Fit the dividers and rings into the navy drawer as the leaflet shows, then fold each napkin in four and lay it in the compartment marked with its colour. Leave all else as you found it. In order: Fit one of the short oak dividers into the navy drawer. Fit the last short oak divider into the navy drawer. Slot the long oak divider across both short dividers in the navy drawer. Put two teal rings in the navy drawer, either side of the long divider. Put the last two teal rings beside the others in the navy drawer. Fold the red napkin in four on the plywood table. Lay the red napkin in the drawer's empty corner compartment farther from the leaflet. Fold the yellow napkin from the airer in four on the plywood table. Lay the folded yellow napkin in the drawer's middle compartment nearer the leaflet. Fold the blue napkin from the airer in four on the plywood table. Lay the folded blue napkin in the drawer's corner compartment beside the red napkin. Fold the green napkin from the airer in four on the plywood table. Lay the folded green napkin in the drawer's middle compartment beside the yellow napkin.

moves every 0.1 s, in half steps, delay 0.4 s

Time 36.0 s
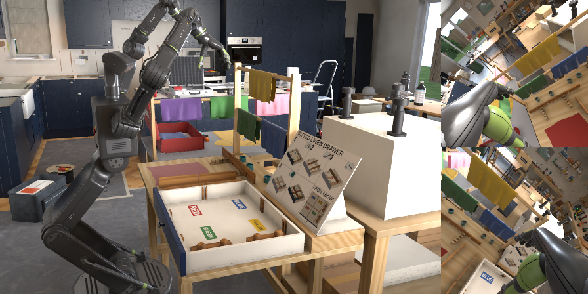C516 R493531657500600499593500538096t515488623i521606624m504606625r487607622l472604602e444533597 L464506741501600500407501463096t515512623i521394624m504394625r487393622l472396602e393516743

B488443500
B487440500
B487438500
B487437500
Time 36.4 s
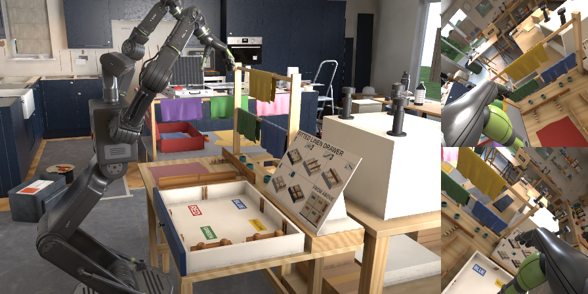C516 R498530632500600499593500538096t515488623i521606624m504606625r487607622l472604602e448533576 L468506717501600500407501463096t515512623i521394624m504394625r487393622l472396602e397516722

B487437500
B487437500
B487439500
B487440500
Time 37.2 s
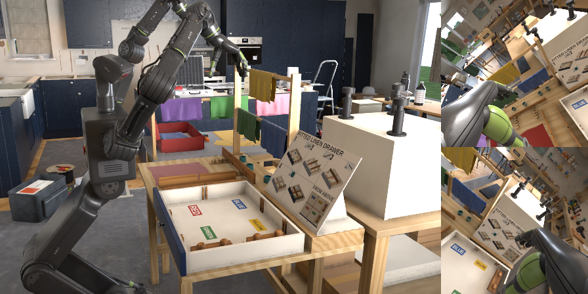C516 R507531582500600500593501538096t515488623i521606624m504606625r487607622l472604602e457533522 L478506667500600500407500463096t515512623i521394624m504394625r487393622l472396602e407516669

L497504508 B492458500
B493464500
B493470500
B494475500
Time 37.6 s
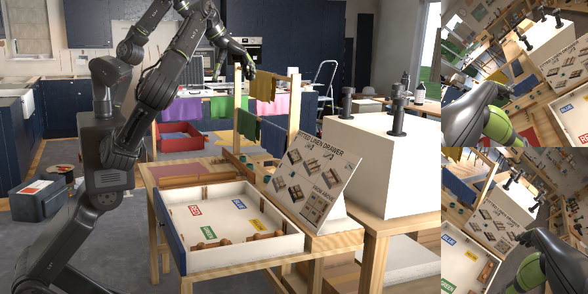C516 R511531558500600500593500537096t515488623i521606624m504606625r487607622l472604602e461533500 L482506643500600501407501463096t515512623i521394624m504394625r487393622l472396602e411516646

B496481500
B498487500
hold
hold
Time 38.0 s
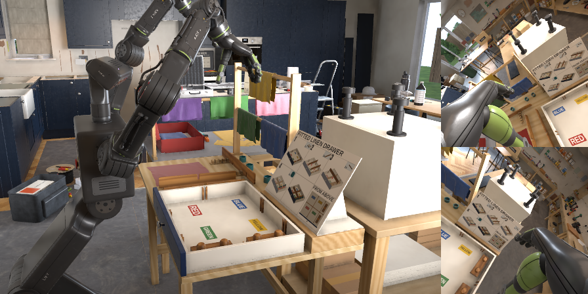C516 R513531545500600500593500538096t515488623i521606624m504606625r487607622l472604602e464532486 L484506630500600500407501463096t515512623i521394624m504394625r487393622l472396602e413516633

hold
hold
hold
hold
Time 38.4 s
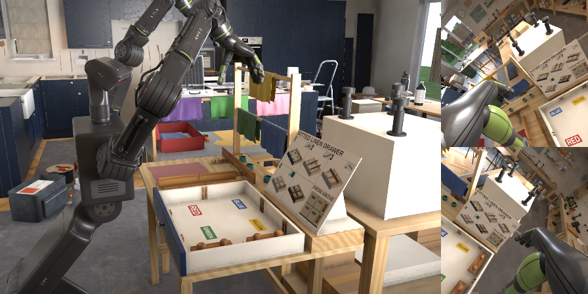C516 R514531542500600500593500538096t515488623i521606624m504606625r487607622l472604602e464532483 L485506627500600500407501463096t515512623i521394624m504394625r487393622l472396602e414516630

hold
hold
hold
Lr500504501
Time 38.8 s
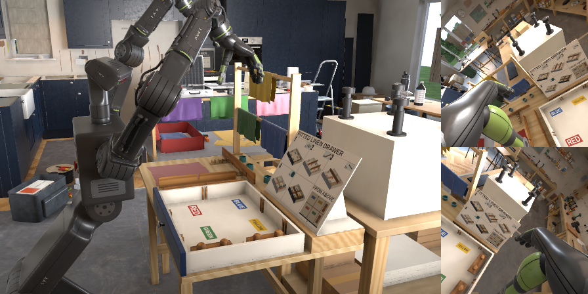C516 R514531542500600500593500538096t515488623i521606624m504606625r487607622l472604602e464533483 L485506627500600500407501463096t515512623i521394624m504394625r487393622l472396602e414516630

Li501500500m501500500r500524499l501512505
Li502500500m502500500r501557481l504543504
Li502500500r502559455l507562480
Lr503537450l505549456
Lr501511468l503521457
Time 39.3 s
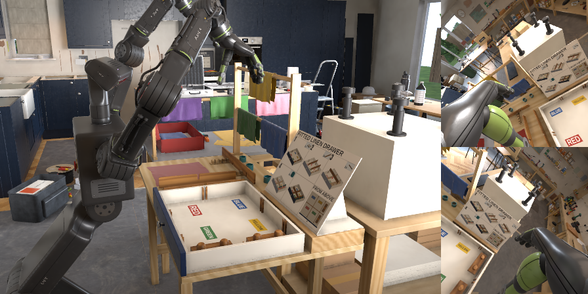C516 R514531542500600500593500538096t515488623i521606624m504606625r487607622l472604602e464533483 L484506627500600500407501463096t515512623i521394624m504394625r487401623l472398604e414516630

Lr501501489l500501476
Ll500499493
Lr500500498l500499497
L502506500498502500500r500499496
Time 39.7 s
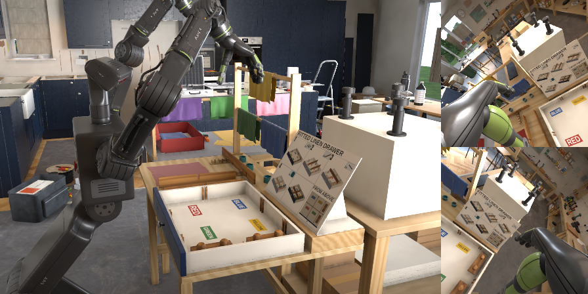C516 R514531542500600500593500538096t515488623i521606624m504606625r487607622l472604602e464533483 L484506627500600500407501463096t515512623i523394624m506394625r490460572l478462568e414516630

L511512494494506499500l501500499
L523520489488512500500r500500498
L534526481482516499500
L542532470476520499500
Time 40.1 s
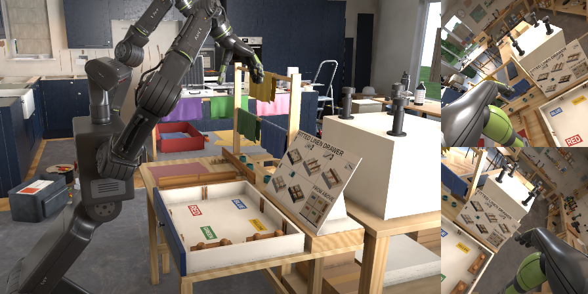C516 R514531542500600500593500538096t515488623i521606624m504606625r487607622l472604602e464533483 L484506627500600500407501463096t515512623i523394624m506394625r490460569l478461560e414516630

L545534459467524499500
L545532449459526496500
L542526438451526495500
L538516426443524496500e523522537
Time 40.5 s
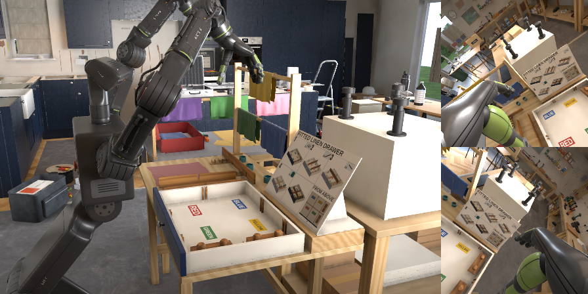C516 R514531542500600500593500538096t515488623i521606624m504606625r487607622l472604602e464533483 L490511623500599490404498472096t515512623i523394624m506394625r490460566l479461560e417518634

L531502417433522499500e525524537
L520486414424520503500e526528541
L510466418414518508500e525532545
L502444431405516516500e525536545
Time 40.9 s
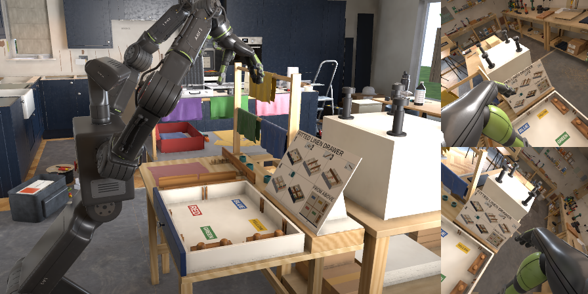C516 R514531542500600500593500538096t515488623i521606624m504606625r487607622l472604602e464533483 L501516607497589454400494495096t515512623i523394624m506394625r490460566l479461560e422522642

L497424450398514523500e525540547
L496410474394512533500e523544549
L499400506389512544500e521548551
L506398542387512555500e520552554
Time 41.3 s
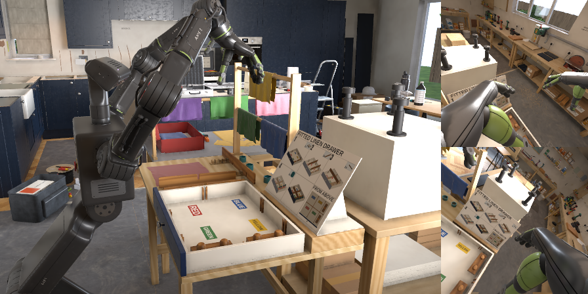C516 R514531542500600500593500538096t515488623i521606624m504606625r487607622l472604602e464533483 L504510590486555417401491511096t515512623i523394624m506394625r490460566l479461560e427529651

L517410576386514563500e518558554
L531428605387518573500e515560550
L544456625390524580500e513564549
L555490634393528586500e509566549
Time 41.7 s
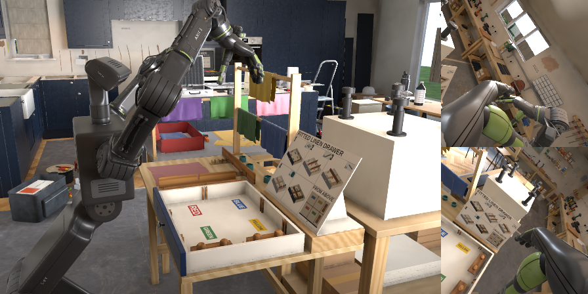C516 R514531542500600500593500538096t515488623i521606624m504606625r487607622l472604602e464533483 L504484588474465410408480534096t515512623i523394624m506394625r490460566l479461560e432539661

L563528632396532592500e505568548
L562562621402536595500
L554594597411542596500
L538616571417544595500e491570540
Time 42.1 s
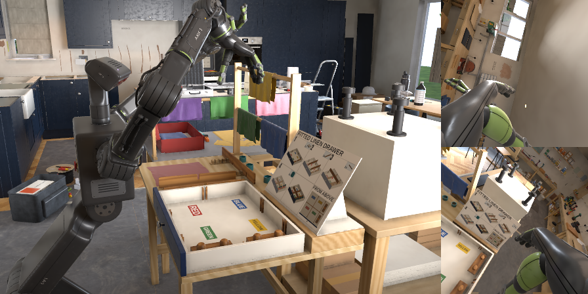C516 R514531542500600500593500538096t515488623i521606624m504606625r487607622l472604602e464533483 L512471611499408460427474563096t515512623i523394624m506394625r490460566l479461560e435552672

L521632546424544594500e493574535
L504648530436542592500e485570535
L494660531448534590500e473564536
L492678544462524588500e472560532
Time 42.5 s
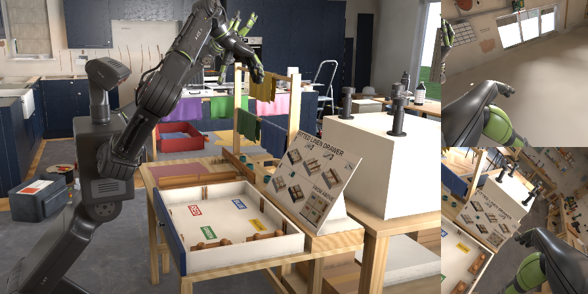C516 R514531542500600500593500538096t515488623i521606624m504606625r487607622l472604602e464533483 L527486638561423516464491593096t515512623i523394624m506394625r490460566l479461560e433566682

L495692565476512584500e464556531
L493712590488502583500e460554530
L482718604495496581500e457550526
L463714606499494579500e459546522
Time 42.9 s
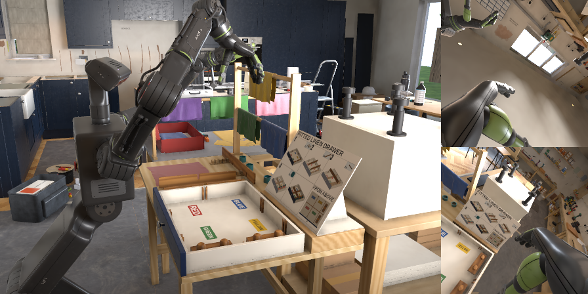C516 R514530543500600500593500538096t515488623i521606624m504606625r487607622l472604602e464532483 L529527647599496514487522597096t515512623i523394624m506394625r490460566l479461560e428581689

L444704601501496575500
L424686592500498571500
L410666577497500567500
L402644566495502561500
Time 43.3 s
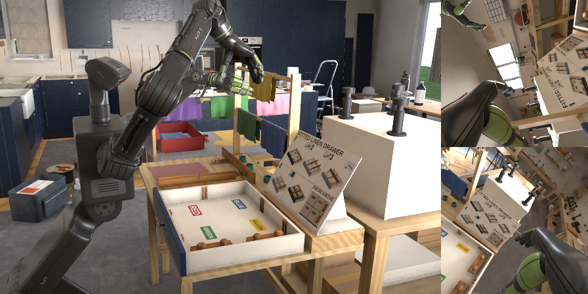C516 R514531543500600500593500538096t515488623i521606624m504606625r487607622l472604602e464533483 L526569664588547513476518595096t515512623i523394624m506394625r490460566l479461560e419593695

L401622555494504555500
L401600544493504551500e469518506
L404584538492504546500e472522504
L413568531493504539500
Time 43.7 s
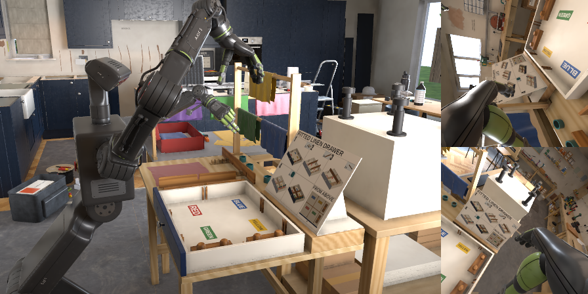C516 R514531543500600500593500538096t515488623i521606624m504606625r487607622l472604602e464533483 L508608683554583512469506595096t515512623i523394624m506394625r490460566l479461560e409599699

L423554525495504533500
L436540519494504527500
L447530514495502523500
L461520508496502517500
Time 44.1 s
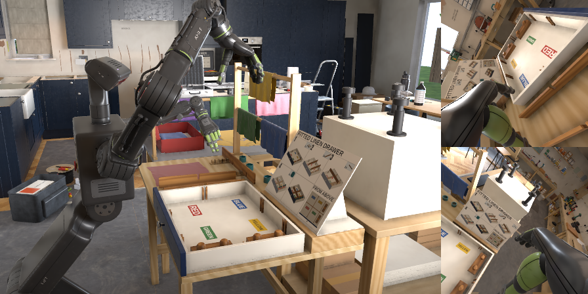C516 R514531543500600500593500538096t515488623i521606624m504606625r487607622l472604602e464533483 L486629692522597506471501596096t515512623i523394624m506394625r490460566l479461560e401604700

L473512506497502510500
L486506504
L496504501
hold
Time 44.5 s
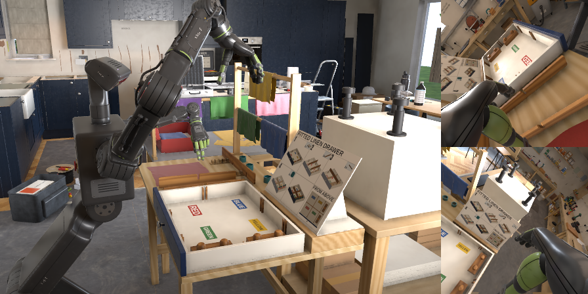C516 R514531543500600500593500538096t515488623i521606624m504606625r487607622l472604602e464533483 L472637696503600501474500596096t515512623i523394624m506394625r490460566l479461560e398604701

hold
hold
hold
L498512500t500490501i500514501m500511500
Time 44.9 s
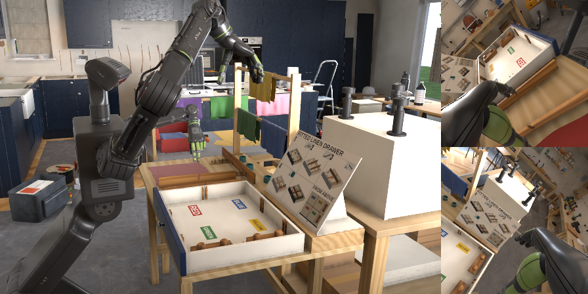C516 R514531543500600499593500538096t515488623i521606624m504606625r487607622l472604602e464533483 L469638696500600500474500597096t515512623i523394624m506394625r490460566l479461560e397604701

L498524500t500488501i500515501m500512500
L498532500t500486501i501513500m500512500
L498536500t500488500i501511500m500512500
L498538500t500488500i500512500m500512500
L498538498t500488500i500512500m500512500
L500536498t500489500i500511500m500512500
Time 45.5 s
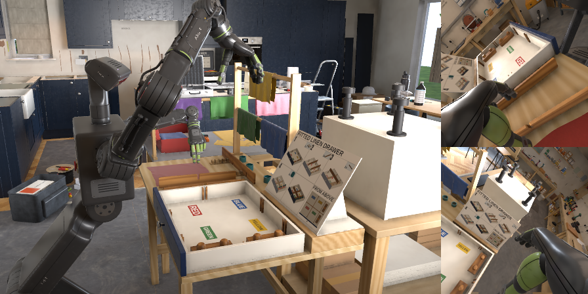C516 R514531543500600499593500538096t515488623i521606624m504606625r487607622l472604602e464533483 L469643696500600500474500597075t515498624i524411625m506407625r490460566l479461560e397606700

L498536500t500490500i500505500m500510500
L498536500t500498500i500504500m500505500
L498538500t500498500m500503500
L500538500
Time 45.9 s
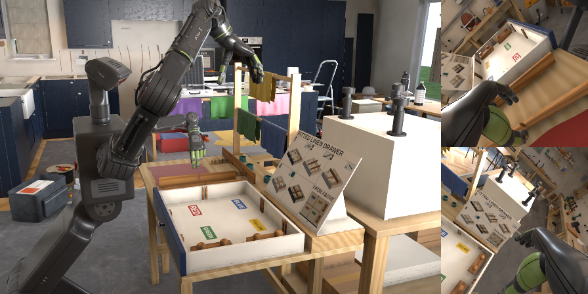C516 R514531543500600499593500538096t515488623i521606624m504606625r487607622l472604602e464533483 L469650696500600500474500597048t515486624i524424625m506421625r490460566l479461560e396609700

L500536500t500490498i499505499m500505498r500499498l500500499
L500532498t500497500i500502500m500502500r500499500l499500500
L498528498500500500500i500499500m500499500l500500501
L498522498r500500501l500500501
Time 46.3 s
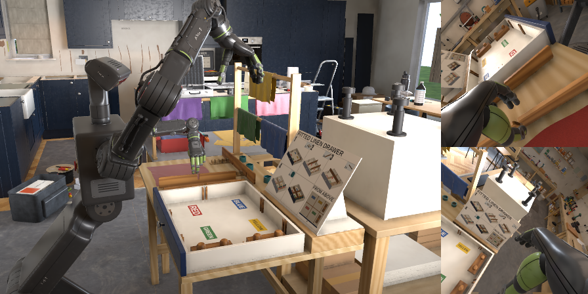C516 R514531543500600499593500538096t515488623i521606624m504606625r487607622l472604602e464533483 L469658697500600500474500597039t515481625i524428625m506427625r490460566l479461560e396611699

L500514500
hold
hold
hold
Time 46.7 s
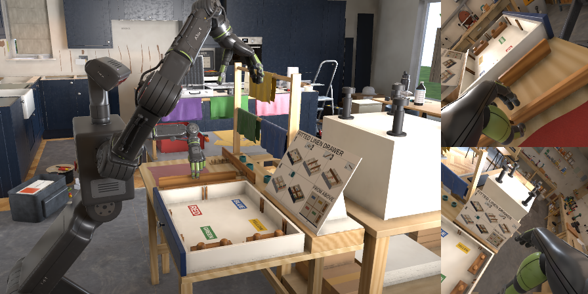C516 R514531543500600499593500538096t515488623i521606624m504606625r487607622l472604602e464533483 L469664696500600500474500597035t515478624i524428625m506428625r490459566l478461560e396613698

Lt500494500i500505500m500504500
hold
Lt500494500i500505500m500504500
Lt500495500i500505500m500504500
Lt500496500i500505500m500504500
Lt500496500i500505500m500504500
